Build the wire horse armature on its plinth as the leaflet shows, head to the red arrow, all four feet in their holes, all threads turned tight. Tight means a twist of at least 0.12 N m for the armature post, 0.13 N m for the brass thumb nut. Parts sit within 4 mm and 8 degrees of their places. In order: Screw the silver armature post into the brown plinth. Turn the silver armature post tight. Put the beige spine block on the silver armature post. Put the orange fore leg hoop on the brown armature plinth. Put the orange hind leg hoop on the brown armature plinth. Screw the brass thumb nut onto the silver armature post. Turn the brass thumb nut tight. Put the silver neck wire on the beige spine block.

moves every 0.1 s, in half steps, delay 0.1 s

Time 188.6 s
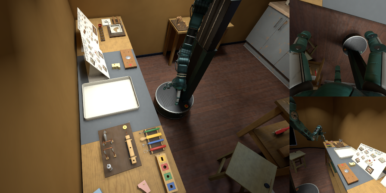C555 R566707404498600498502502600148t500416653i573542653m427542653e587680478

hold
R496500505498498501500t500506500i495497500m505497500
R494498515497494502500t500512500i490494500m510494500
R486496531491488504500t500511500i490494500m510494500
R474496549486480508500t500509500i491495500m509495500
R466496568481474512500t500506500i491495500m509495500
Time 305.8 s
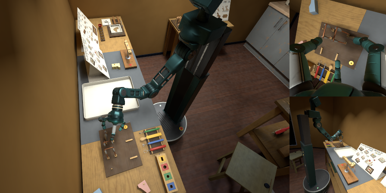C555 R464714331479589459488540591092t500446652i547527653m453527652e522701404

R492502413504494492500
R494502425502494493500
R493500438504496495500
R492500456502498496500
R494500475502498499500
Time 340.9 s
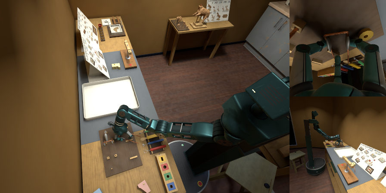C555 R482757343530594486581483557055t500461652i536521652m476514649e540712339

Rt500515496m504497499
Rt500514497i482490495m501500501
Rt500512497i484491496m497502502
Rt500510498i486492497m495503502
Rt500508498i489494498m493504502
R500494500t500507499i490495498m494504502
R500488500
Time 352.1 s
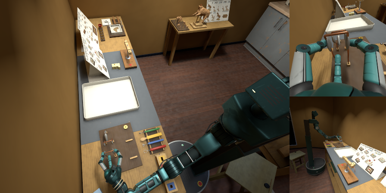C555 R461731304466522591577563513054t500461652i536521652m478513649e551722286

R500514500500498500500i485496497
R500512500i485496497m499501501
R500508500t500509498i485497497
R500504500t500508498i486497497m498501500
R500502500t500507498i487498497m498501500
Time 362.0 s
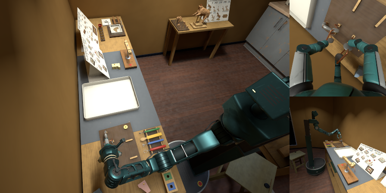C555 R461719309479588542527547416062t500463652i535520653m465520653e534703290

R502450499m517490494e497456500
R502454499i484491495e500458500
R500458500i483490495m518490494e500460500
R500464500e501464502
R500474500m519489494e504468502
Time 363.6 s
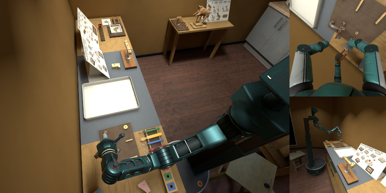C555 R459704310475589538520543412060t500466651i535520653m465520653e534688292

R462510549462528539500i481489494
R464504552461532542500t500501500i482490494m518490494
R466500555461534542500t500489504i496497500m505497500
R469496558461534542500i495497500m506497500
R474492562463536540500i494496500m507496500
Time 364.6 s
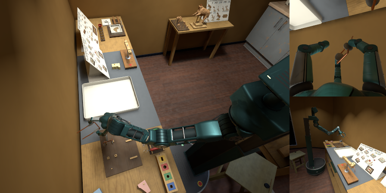C555 R442703339428568512457469415061t500465652i535520653m465520654e533693318

R504478582465542536500m512493497
R511480584464542535500i487492497m513493496
R516480585464542535500i486492496m513492496
R523480588462544533500i485491496m514492496
R529482586464544532500i484491496m515492496
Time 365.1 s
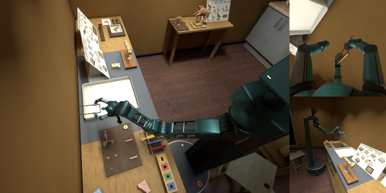C555 R443696365414544526449425458060t500465652i535520653m466520653e537695331

R535484586463544530500i483490495m515491495
R540486587463544530500m516491495
R546488585463544530500i482490495m517490495
R551492582462544529500i481489494m517490494
R557494580460544527500m518490494
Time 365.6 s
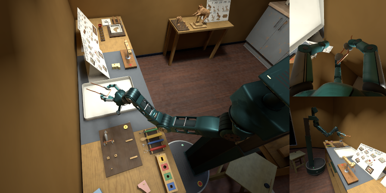C555 R453692390419532549468406508060t500465652i535520653m466520653e542698342

R562498576460544527500i480488493m519489493
R566502571460544527500i479488493
R569504566459544526500m520488493
R573506560456544525500i478487493m521488493
R575508554456544525500i477487492
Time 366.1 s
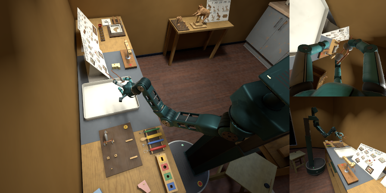C555 R471692411436536568505414550060t500465652i534520653m465520653e550700353

R577510550456544525500m522487492
R578512541455542524500i476486492m523487492
R581514534454540522500i476486491m524486491
R580516527453540520500i475486491
R580516517453540520500i475485491m525486491
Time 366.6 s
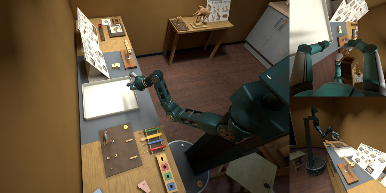C555 R493695423454554571547447571060t500465652i534520653m465520653e560702362

R582514509451538522500i474485490m526485490
R580512503450536520500i473485490
R575512496450534517500m527484489
R566510491456530515500i472484489
R548506491468522511500m528484489
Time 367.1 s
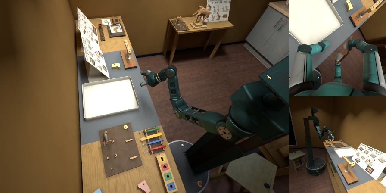C555 R515700425465576554578492563060t500465652i534520653m465520653e572705368

R530502493479512506500i471483488m529483488
R512502496491506502500
Rm530483487
Ri470483487m531482487
Ri469482487
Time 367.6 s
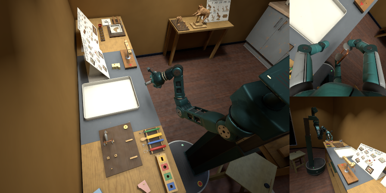C555 R523701423466583544584506553059t500465652i534520653m466520653e577706370

Rm532482486
Ri468482486m532481486 B500500501
Rm533481485 B499500505
Ri468481485m534481485 B498500512
Ri467481485 B496500521
R500498497m535480484 B494500529
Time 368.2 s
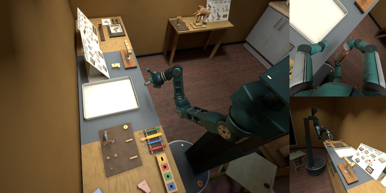C555 R522701422465583544583506555059t500465652i534520653m466520653e576706369

Ri466480484 B493500536
Rm536479483 B492500542
R499500498i465480483 B491500549
B490499555
Ri464479482 B489499560
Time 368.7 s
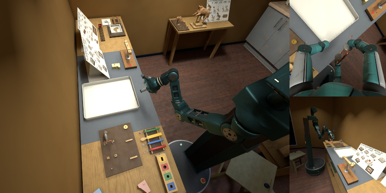C555 R512701407459583539575506566059t500465652i534520653m466520653e574706363

Rm536479482 B487499565
B486499570
B486499574
B486499576
R499500498 B485499578
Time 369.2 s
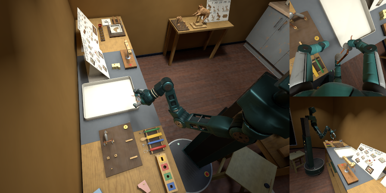C555 R500701378451583527555506583059t500465652i534519653m466520653e571706352

B484499580
B484499582
B485499582
B485499582
B484499580
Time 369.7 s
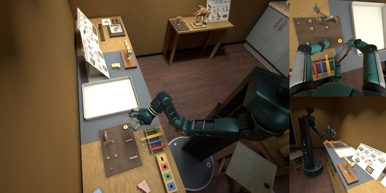C555 R496701341445583510527506596059t500465652i534519653m466520653e572706338

B485499577
R501498502 B486499575
B486499572
B487499568
B488499563
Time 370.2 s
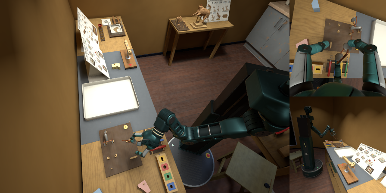C555 R502701310444583495501506600059t500465652i534519653m466520653e577706325

B489499557
B490499551
B491499545
B493499538
R498500501 B494499531
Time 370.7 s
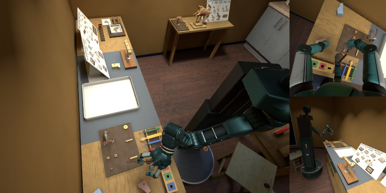C555 R515701284447583482477506597059t500465652i534519653m466520653e582706318

R498500501 B495499524
B497499516
R500498503 B499500508
B499500503
B496500501
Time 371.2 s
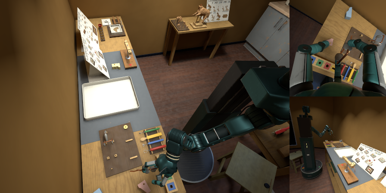C555 R520701276448583478469506595059t500465652i534519653m466520653e585706315

B492500501
B487500502
B483499503
B479499504
B474500504
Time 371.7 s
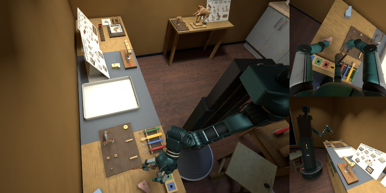C555 R521701280449583477468506594059t500465652i534519653m466520653e585706320

B470500503
B466500506
B463499508
B459499509
B455499508
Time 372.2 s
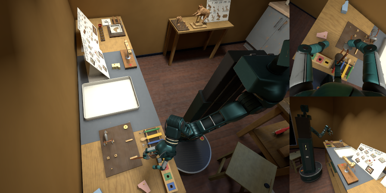C555 R521701292449583476466506594059t500465652i534519653m466520653e584706336

B452499509
R500500503 B449499511
B446499511
B443499511
B440499512
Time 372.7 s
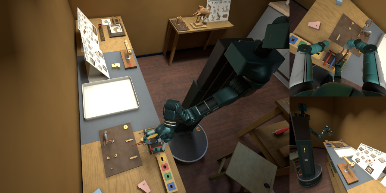C555 R522701313450583474462506592059t500465652i534519653m466520653e583706360

B438499513
B435499513
B433499513
B432500514
B430499515
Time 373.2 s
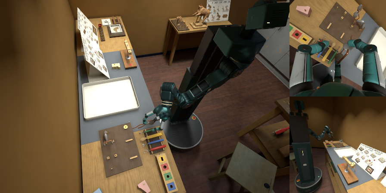C555 R521701344452583471456506590059t500465652i534519653m466520653e580706392

B428499517
B427499516
B426499515
B427499516
B426499517
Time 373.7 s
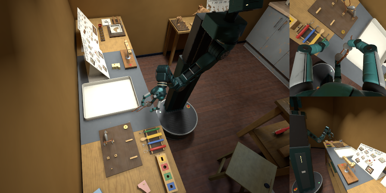C555 R518701373454583468451506587059t500465652i534519653m466520653e573706427

B426499517
B426499517
B427499517
B427499517
B428499516
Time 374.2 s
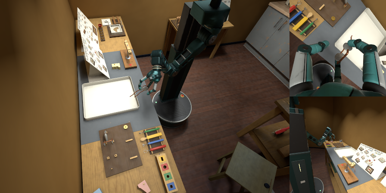C555 R513701409456583465445506583059t500465652i534519653m466520653e565706464

B430499516
B431499516
B433499516
B435499515
B437499514
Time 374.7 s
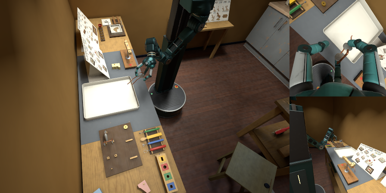C555 R506701439458583462440506580059t500465652i534519653m466520653e555706497

B439499513
B442499513
B445499512
B448500511
B451500511
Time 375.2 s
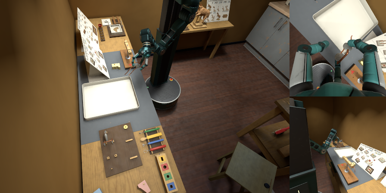C555 R499701465460583460436506576059t500465652i534519653m466520653e544706525

B455499512
B458499511
B462500507
B466500506
B470500507
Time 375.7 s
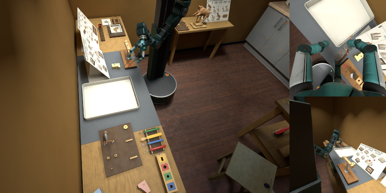C555 R492701484462583459433506574059t500465652i534519653m466520653e536706546

B473500507
B477500506
B482500505
B486500504
B491500503
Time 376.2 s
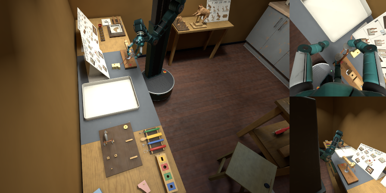C555 R488701495463583458431506573059t500465652i534519653m466520653e530706558

B495500502
hold
hold
hold
hold
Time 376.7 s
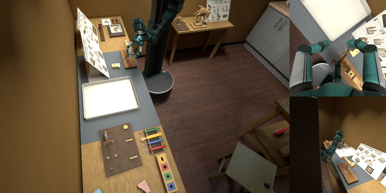C555 R487701497463583458431506572059t500465652i534519653m466520653e529706560

hold
R498508507500502493500
R495518514500506480500
R491534524499512466500
R488544534501516454500
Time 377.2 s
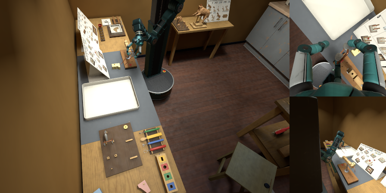C555 R487703498468585459433511574059t500465652i534519653m466520653e528706561

R485548546502518446500
R482546553502520443500
R482538556502522446500
R482528553501522452500
R486516541502518463500
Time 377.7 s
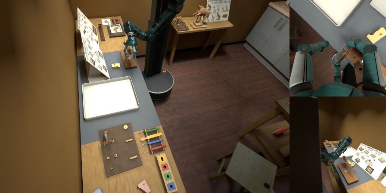C555 R485715509502593462456535583059t500465652i534519653m466520653e523706571

R490506527503510478500
R495502514501504492500
R499502506500502497500
hold
R502498499
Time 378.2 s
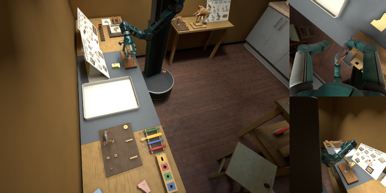C555 R482718517521590462476542587059t500465652i534519653m466520653e520706576

hold
hold
R500500500
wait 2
R498500507501500502500
R495498516504502502500
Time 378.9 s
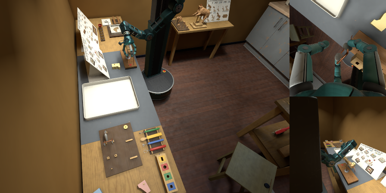C555 R482718517520590462476542587059t500465652i534519653m466520653e520706576

R491498532506502501500
R486500545506502501500
R484504555506502501500
R483510558
R488516547503500500500
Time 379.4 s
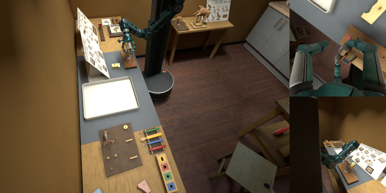C555 R479719528519592466477538590059t500465652i534519653m466520653e519706580

R493520530
R496522515
R498520504
R500514500
R502508499
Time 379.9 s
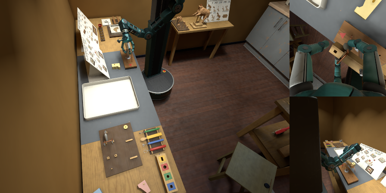C555 R477724534519592467477537590059t500465652i534519653m466520653e519707584

hold
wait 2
R500502500
R500506500500498500500
R500510500
R500512500500498500500
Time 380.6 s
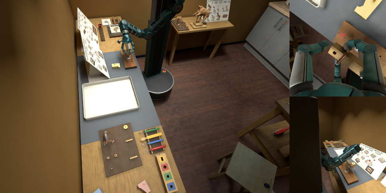C555 R477725534519593467477537590059t500465652i534519653m466520653e520708584

R500510500
R500506500
hold
hold
hold
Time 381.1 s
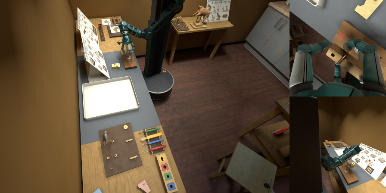C555 R477728534519592467476537590059t500465652i534519653m466520653e520708584

Rt500493500i470483485m531482485
R500498500t500488500i475485487m526485487
R500496500i476486488m525486488
Ri477487489m524486489
Ri478487490m523487490
Ri479488491m522488491
Ri480489492m520488492
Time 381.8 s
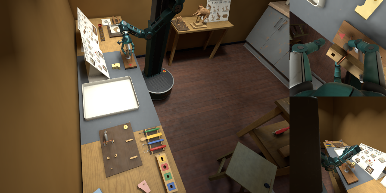C555 R477728534519592467476537590067t500453652i534520651m466520651e520708584

Ri482489493m519489492
Ri483490494m518490493
Ri484491495m517490494
R501500502i485491495m516491495
Ri486492496m515491496
Ri487493496m514492496
Ri488493497m513493497
Ri490494497m512493497
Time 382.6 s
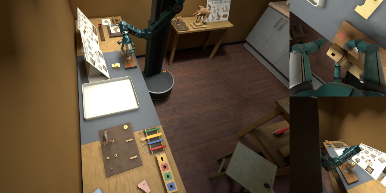C555 R477728534519592467476537590069t500453652i535520651m465520651e520708584

Ri491495498m510494498
Ri492495499m509495498
Ri493496499m508495499
Ri494496499m507496499
Ri495497499m506496499
Ri496497500m505497499
Ri497498500m504498500
Ri497499500m503498500
Ri498499500m502499500
Ri499499500m501500500
Ri499500500m499500500
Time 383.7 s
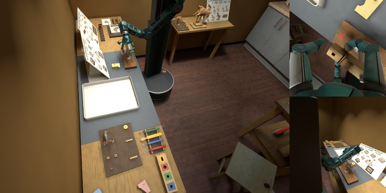C555 R477728534519592467476537590070t500453652i536521652m464521652e520708584

Ri501500500
Rm498501500
Ri502501500m498501500
Ri502501500m497502500
Ri503502500m497502500
hold
